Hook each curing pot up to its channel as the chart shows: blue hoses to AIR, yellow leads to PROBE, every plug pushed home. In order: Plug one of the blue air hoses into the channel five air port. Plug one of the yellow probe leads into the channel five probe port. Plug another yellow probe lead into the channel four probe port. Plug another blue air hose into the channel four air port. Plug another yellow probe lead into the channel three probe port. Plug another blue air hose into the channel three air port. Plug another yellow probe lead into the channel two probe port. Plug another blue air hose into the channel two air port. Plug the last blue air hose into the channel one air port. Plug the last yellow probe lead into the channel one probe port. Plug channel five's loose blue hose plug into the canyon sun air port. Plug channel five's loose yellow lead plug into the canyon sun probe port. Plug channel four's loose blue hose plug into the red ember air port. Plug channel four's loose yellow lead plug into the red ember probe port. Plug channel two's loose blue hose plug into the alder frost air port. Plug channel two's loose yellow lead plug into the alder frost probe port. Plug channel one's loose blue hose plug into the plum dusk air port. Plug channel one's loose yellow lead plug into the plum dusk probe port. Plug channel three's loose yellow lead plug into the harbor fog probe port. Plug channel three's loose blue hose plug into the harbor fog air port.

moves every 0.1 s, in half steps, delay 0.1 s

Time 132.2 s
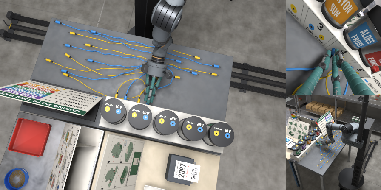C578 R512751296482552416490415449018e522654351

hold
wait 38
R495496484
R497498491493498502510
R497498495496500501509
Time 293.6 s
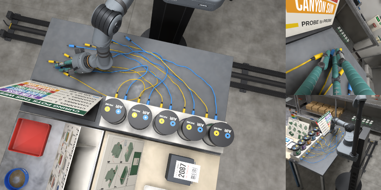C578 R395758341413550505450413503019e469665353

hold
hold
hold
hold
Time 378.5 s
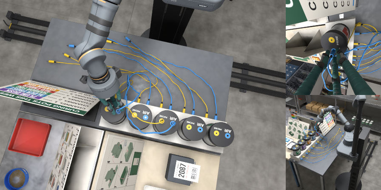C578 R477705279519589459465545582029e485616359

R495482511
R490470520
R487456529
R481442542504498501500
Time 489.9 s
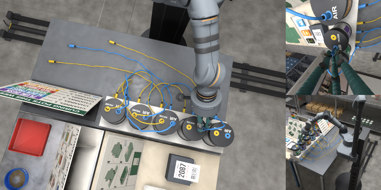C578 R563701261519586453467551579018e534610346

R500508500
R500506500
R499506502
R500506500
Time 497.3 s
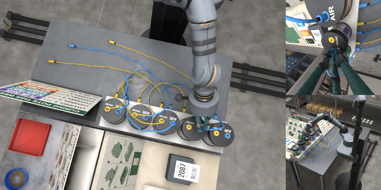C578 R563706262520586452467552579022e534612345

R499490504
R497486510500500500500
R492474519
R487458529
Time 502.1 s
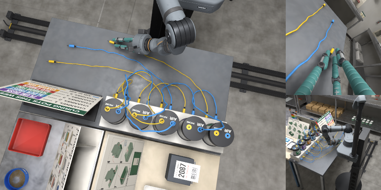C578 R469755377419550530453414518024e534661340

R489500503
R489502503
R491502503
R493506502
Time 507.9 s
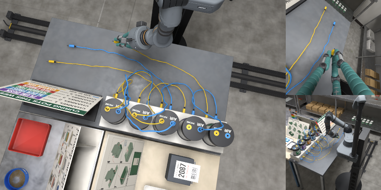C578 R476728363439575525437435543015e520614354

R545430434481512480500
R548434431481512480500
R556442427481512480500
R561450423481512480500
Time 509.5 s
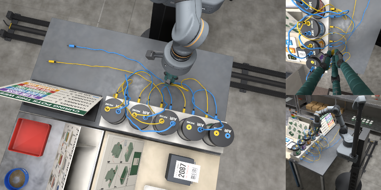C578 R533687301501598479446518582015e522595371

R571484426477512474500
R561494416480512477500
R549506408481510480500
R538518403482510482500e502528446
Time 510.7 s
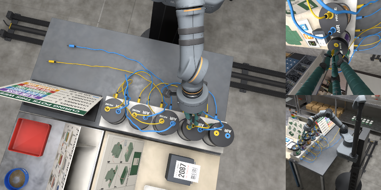C578 R552697264521586455467550580015e526608350

hold
hold
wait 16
R501512498499500498500
R501524496
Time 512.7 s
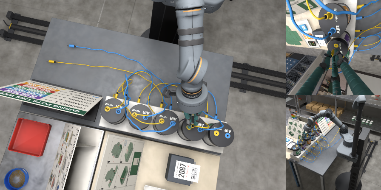C578 R551697264521586455467550580015e526608350

R501524498
R502514501
R500508500
R500508500
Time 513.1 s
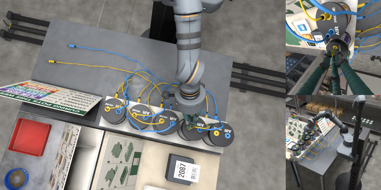C578 R552701264522586454467551580015e526610349

R498508499
R500508500
R500506500
R500506500
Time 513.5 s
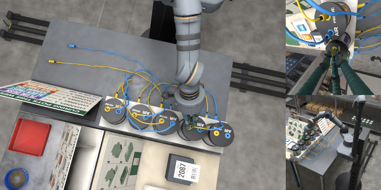C578 R551703264522586454467551580015e526610348

R500506500
hold
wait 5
R502512501
R501520502
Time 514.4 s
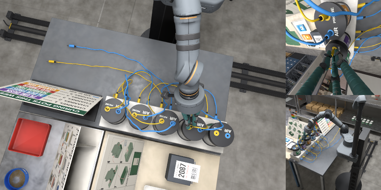C578 R551703264522586454468551579015e526611348

R501524502
R501522502
R501522502
R502524501
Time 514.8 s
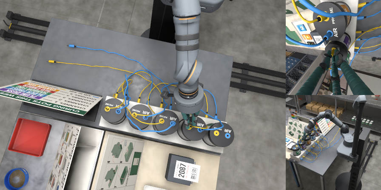C578 R551705264523585452468553579015e525611348

R502524501
R501520502
R501520502
R501524502
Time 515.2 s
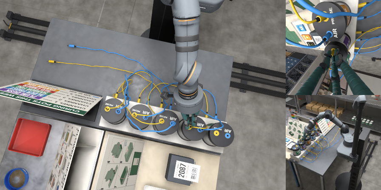C578 R551706264523585452468553579015e525612348

hold
R501526502
hold
hold
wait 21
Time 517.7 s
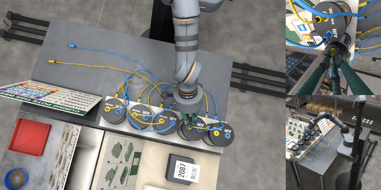C578 R551706264523585452468553578015e525612348

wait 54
R501516502
R499506502506500502512
R499502502
R502498501504500501512
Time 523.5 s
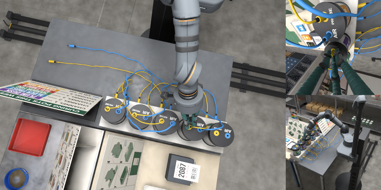C578 R551706264522586454468551579023e526612348

R499492504
R495486511500500500500
R492472520
R486454531
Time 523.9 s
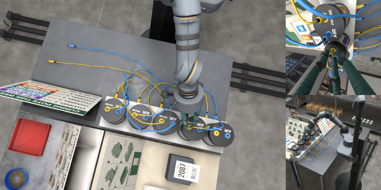C578 R551702266522586454468551580030e525609351

R485442543
R487436557
R493438569
R503444580
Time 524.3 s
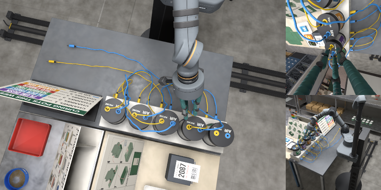C578 R548689278522586453468552579030e522600365

R512454590
R519462596
R520468590
R518472579
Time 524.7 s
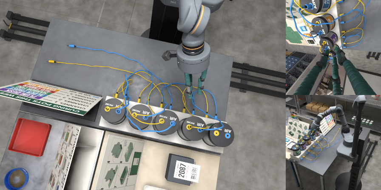C578 R551680297522585453468552579030e519592383

R512482556
R508490536
R505496516
hold
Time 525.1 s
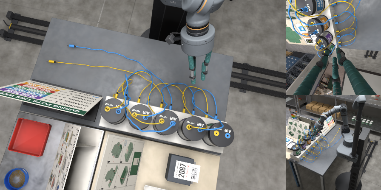C578 R553677306522586453468552579030e518591391

hold
hold
B500501500
B500510500
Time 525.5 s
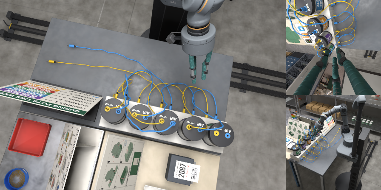C578 R553677306522586454468551580030e518591391

B500524500
B501539500
B501546500
B501543500
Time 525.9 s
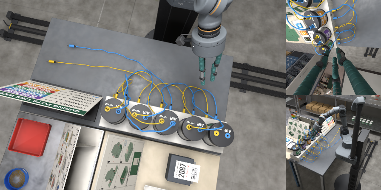C578 R567677303522586454468551580030e532591388

B501531500
B500514499
hold
hold
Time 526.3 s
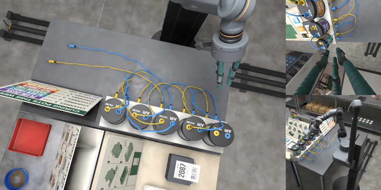C578 R576677301522586454468551580030e540591386

hold
hold
hold
hold
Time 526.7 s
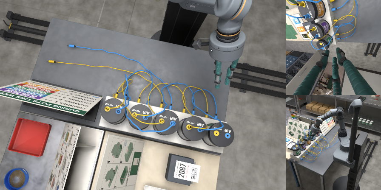C578 R575677302522586454468551580030e540591387

hold
R489502503501498502495
R473504506505496506500
R448508513507494511500
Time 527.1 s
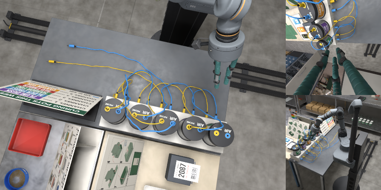C578 R572677302521587455465549580025e539591387

R425512521510490516500
R406514526515486519500
R396516527516486522500
R391518527516486524500
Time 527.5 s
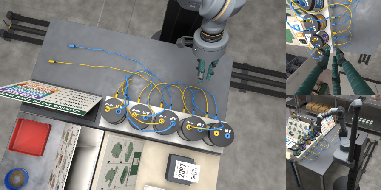C578 R553680307513593466452536580025e536591387

R391518527515486526500
R391516529517486526500
R391516527518486524500
R389516527518486524500
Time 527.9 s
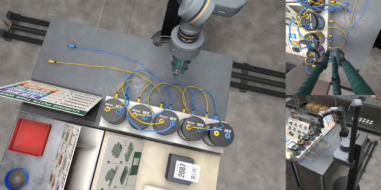C578 R530684314499597478439517577025e533592385

R389516527515486526500
R389516529515486526500
R389516529517486526500
R389516527517486526500
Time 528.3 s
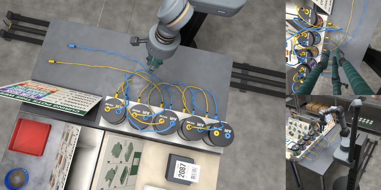C578 R506687320484598489430497571025e528593382

R390514525515484526500
R389516527515484526500
R391518527515486526500
R394524526515486526500
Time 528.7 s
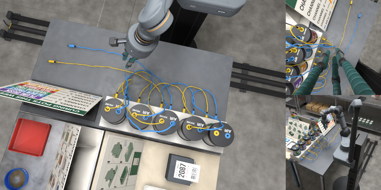C578 R483691326468595498425476561025e523596378

R396532525516486524500
R403542524514486523500
R405550523514486523500e463532476
R408556522512486522500
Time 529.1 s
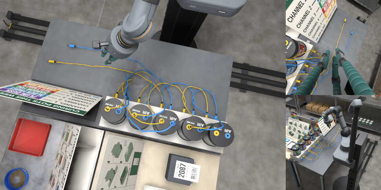C578 R461699332453588505424458549025e516601373

R408558520512486522500
R410558520512486522500
R410558520512486522500
R410558520512486522500
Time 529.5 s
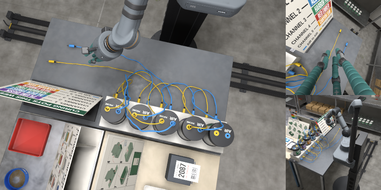C578 R441712337440580508428442537025e506611367

R410558520512486522500
R411558519512486522500
R411558519512486522500e454580500
R411558519513484521500e452588506
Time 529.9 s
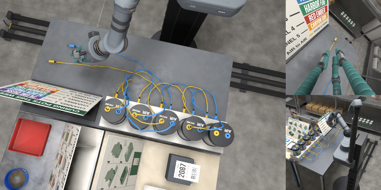C578 R421724342428568510435428524025e495627364

R412558521513484521500
R413558519512486522500
R415560518510486522500
R427562513509486517500
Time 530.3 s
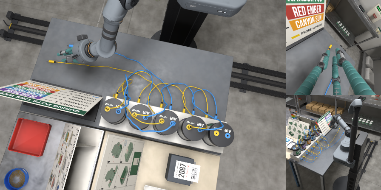C578 R402737347418556509445417510025e485646366

R440562513507490512500
R459558504503492509500
R475552501
R489538496
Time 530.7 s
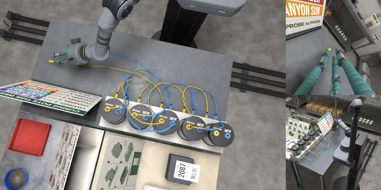C578 R392749350414550507450413503025e479663367

R495524496
R499512498
hold
hold
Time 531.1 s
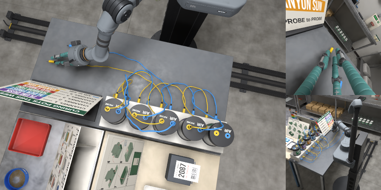C578 R391752350414550507450413504025e479666367

R501500498
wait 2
R498502499
R494502500
R490504499
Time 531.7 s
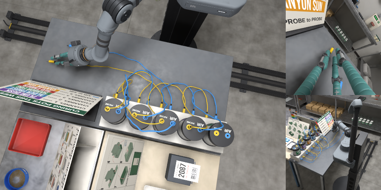C578 R391752349414550507450413504025e478667367

R490504499
R490506499
R490504499
R490504499
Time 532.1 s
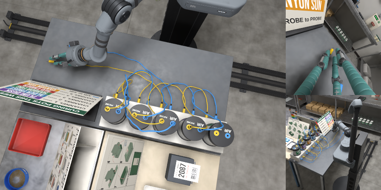C578 R388753349414550506450413504025e477669368

R489504501500502500500
R489504501
R490504499
R492506500
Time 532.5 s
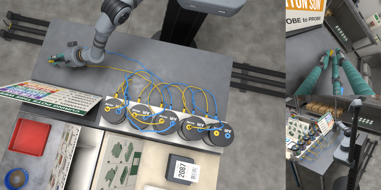C578 R386754349414550507450413504025e477670368

R496508499
R498510499
R496510499
R496510499
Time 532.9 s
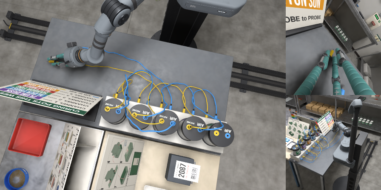C578 R385756349414550507450413504025e476673367

R498508501
R498508501
R498510501
R500500500
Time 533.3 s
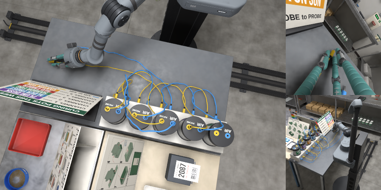C578 R385757349414550507451413504025e476675367

hold
hold
hold
hold
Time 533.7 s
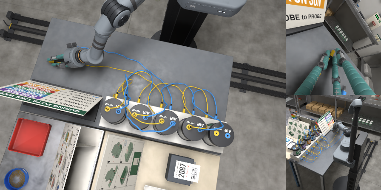C578 R385757349414550507450413504025e476674368

hold
R500502500
R500506500500500500476
R500508500
R499510502
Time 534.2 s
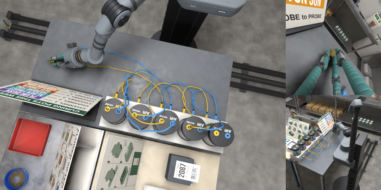C578 R385758349414550507450413504018e476675367

hold
hold
hold
hold
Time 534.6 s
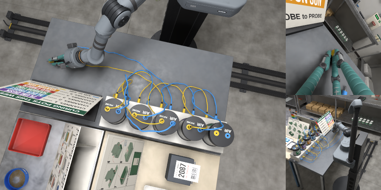C578 R385758349413550507451413504016e476675367

hold
hold
hold
R499506502
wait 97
R503496505499502498500
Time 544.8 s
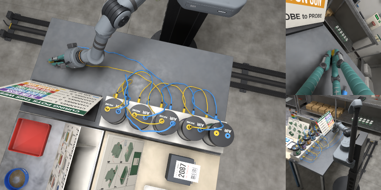C578 R385758349413550507451413504015e476675367

R508482509497504497500
R524464516492508498500
R542456526490512499500
R565462535488514498500
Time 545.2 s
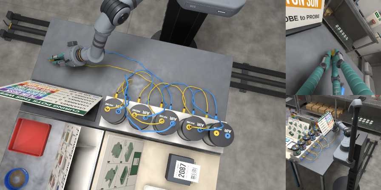C578 R389753351414551508450414510015e478665369

R582472540489514496500
R593482545489514496500
R600488548489514496500
R602492548489514496500e549464503
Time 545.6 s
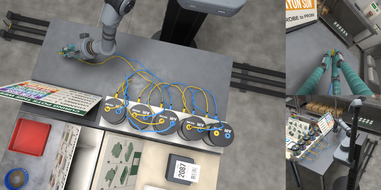C578 R407748360416554510449417522015e485653370

R602492548490514497500
R604492549490514497500
R605492547489514496500
R604492542489516496500
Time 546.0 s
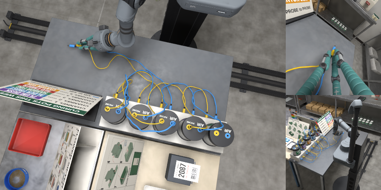C578 R429746370418557513450420534015e497645370

R605490534488516498500
R607486520486518498500
R608482510485520495500
R609480500483520495500
